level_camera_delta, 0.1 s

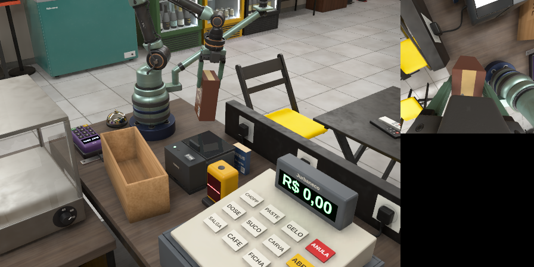R 26 589 1395, -13 99 2, -98 -12 -18, 59. Camera 791, 0 49 87, 100 1 0

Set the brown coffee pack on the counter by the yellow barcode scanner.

R500495500500500500491
